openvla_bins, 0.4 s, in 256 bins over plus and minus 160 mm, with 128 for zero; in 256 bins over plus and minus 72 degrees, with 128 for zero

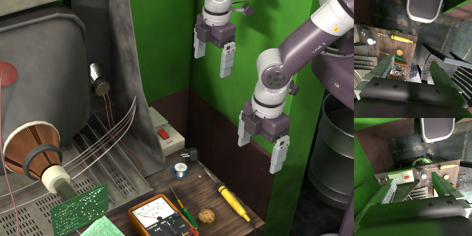R 90 -142 1496, -4 77 63, 59 53 -61, 94. L 182 77 1297, -4 77 63, 59 53 -61, 94. Camera 1113, 4 -77 -63

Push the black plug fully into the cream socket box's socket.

127 149 145 128 128 128 255 127 149 145 128 128 128 255
